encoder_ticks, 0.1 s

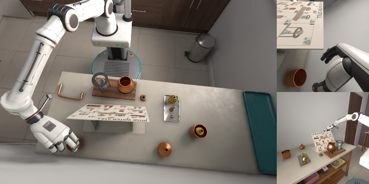R joints 18 58 47 -108 -67 79, 901 -109 195, 47 -5 -88, 34 93 13, 92, tips 21 10 177, 34 123 178, 9 123 178, -14 57 94, -30 56 85. Torso joints 517. Base. Camera 890 232 940, -36 3 -93, -3 100 5
2257,2708,2588,822,1284,2945,92,21,10,177,34,123,178,9,123,178,-14,57,94,-30,56,85,517,0,0,2048

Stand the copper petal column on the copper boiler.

2256,2775,2523,785,1270,2915,92,21,10,176,34,124,178,9,123,178,-14,57,93,-30,56,84,517,0,0,2048
